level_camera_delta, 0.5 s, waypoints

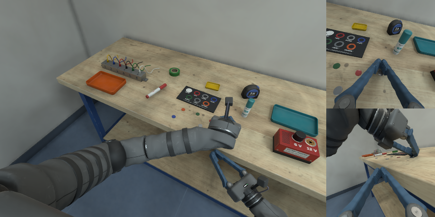R 195 596 327, -54 -10 83, 84 0 54, 0. L 272 559 470, 41 57 71, 87 -3 -48, 0. Camera 577, 0 72 69, 100 0 0

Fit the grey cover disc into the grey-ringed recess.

R500500500 L486501475500500500500
